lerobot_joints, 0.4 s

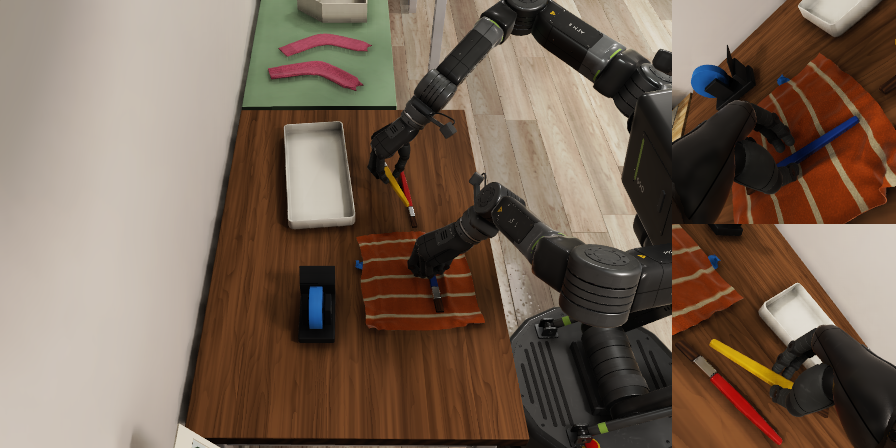R joints 121 49 -120 100 78 -43 40, 587 -216 55, 0 0 -100, 95 32 0, 12, tips 15 32 124, 24 58 125, 6 59 125, -10 43 56, -22 42 50. L joints 117 22 -116 109 60 -67 98, 525 40 26, 0 0 -100, -100 -1 0, 20, tips 15 -29 124, 24 -65 125, 7 -64 125, -10 -40 63, -21 -39 58. Torso joints 183. Base. Camera 746 867 1078, -2 -68 -74, -100 5 -1
{"right_j1.pos": 120.6, "right_j2.pos": 49.2, "right_j3.pos": -119.7, "right_j4.pos": 100.0, "right_j5.pos": 78.2, "right_j6.pos": -43.4, "right_j7.pos": 39.8, "right_grip.pos": 13, "right_thumb_x.pos": 14.8, "right_thumb_y.pos": 31.7, "right_thumb_z.pos": 124.2, "right_index_x.pos": 23.5, "right_index_y.pos": 58.4, "right_index_z.pos": 125.4, "right_middle_x.pos": 6.2, "right_middle_y.pos": 59.2, "right_middle_z.pos": 125.0, "right_ring_x.pos": -9.9, "right_ring_y.pos": 42.8, "right_ring_z.pos": 55.6, "right_little_x.pos": -21.7, "right_little_y.pos": 41.7, "right_little_z.pos": 50.5, "left_j1.pos": 117.0, "left_j2.pos": 21.8, "left_j3.pos": -116.4, "left_j4.pos": 108.9, "left_j5.pos": 59.6, "left_j6.pos": -66.6, "left_j7.pos": 98.3, "left_grip.pos": 21, "left_thumb_x.pos": 14.8, "left_thumb_y.pos": -29.0, "left_thumb_z.pos": 124.3, "left_index_x.pos": 24.1, "left_index_y.pos": -64.5, "left_index_z.pos": 125.0, "left_middle_x.pos": 6.6, "left_middle_y.pos": -64.3, "left_middle_z.pos": 125.3, "left_ring_x.pos": -10.0, "left_ring_y.pos": -40.1, "left_ring_z.pos": 63.2, "left_little_x.pos": -21.4, "left_little_y.pos": -39.2, "left_little_z.pos": 58.2, "t1.pos": 182.6, "forward.pos": 0.0, "left.pos": 0.0, "turn_left.pos": 0.0}

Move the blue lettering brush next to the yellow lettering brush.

{"right_j1.pos": 119.2, "right_j2.pos": 39.2, "right_j3.pos": -117.1, "right_j4.pos": 102.9, "right_j5.pos": 68.5, "right_j6.pos": -50.7, "right_j7.pos": 62.1, "right_grip.pos": 0, "right_thumb_x.pos": 16.1, "right_thumb_y.pos": 45.1, "right_thumb_z.pos": 120.1, "right_index_x.pos": 22.7, "right_index_y.pos": 52.8, "right_index_z.pos": 123.2, "right_middle_x.pos": 5.5, "right_middle_y.pos": 52.9, "right_middle_z.pos": 122.0, "right_ring_x.pos": -10.0, "right_ring_y.pos": 43.0, "right_ring_z.pos": 55.3, "right_little_x.pos": -21.3, "right_little_y.pos": 41.7, "right_little_z.pos": 50.5, "left_j1.pos": 122.8, "left_j2.pos": 36.2, "left_j3.pos": -116.8, "left_j4.pos": 117.6, "left_j5.pos": 62.3, "left_j6.pos": -60.4, "left_j7.pos": 82.6, "left_grip.pos": 40, "left_thumb_x.pos": 14.8, "left_thumb_y.pos": -20.0, "left_thumb_z.pos": 124.3, "left_index_x.pos": 24.1, "left_index_y.pos": -73.5, "left_index_z.pos": 125.0, "left_middle_x.pos": 6.6, "left_middle_y.pos": -73.3, "left_middle_z.pos": 125.3, "left_ring_x.pos": -10.0, "left_ring_y.pos": -40.1, "left_ring_z.pos": 65.9, "left_little_x.pos": -21.0, "left_little_y.pos": -39.0, "left_little_z.pos": 58.6, "t1.pos": 183.2, "forward.pos": 0.0, "left.pos": -0.1, "turn_left.pos": 0.0}
